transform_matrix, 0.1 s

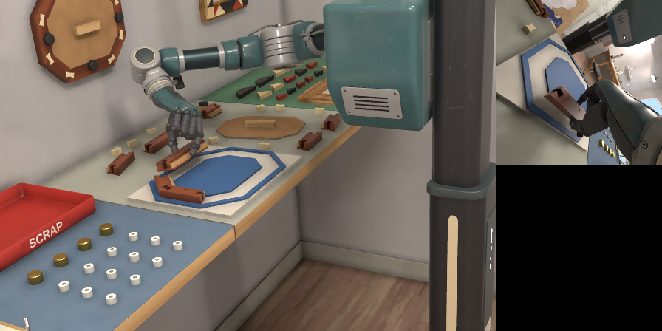R 498 42 56, -12 41 -90, -99 -1 13, 18, tips 15 24 124, 16 69 125, 7 45 62, -10 43 56, -22 42 51. Base. Camera -379 1159 577, 50 -78 -38, -86 -50 -9
matrix: -0.042 -0.991 -0.124 0.498 -0.913 -0.013 0.408 0.042 -0.406 0.130 -0.904 0.056; gripper: 0.018; thumb: 0.015 0.024 0.124; index: 0.016 0.069 0.125; middle: 0.007 0.045 0.062; ring: -0.010 0.043 0.056; little: -0.022 0.042 0.051
base: 0.000 0.000 0.000

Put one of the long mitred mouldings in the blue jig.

matrix: -0.041 -0.991 -0.124 0.498 -0.913 -0.013 0.408 0.041 -0.406 0.130 -0.905 0.055; gripper: 0.003; thumb: 0.016 0.038 0.121; index: 0.017 0.055 0.121; middle: 0.007 0.044 0.063; ring: -0.011 0.043 0.056
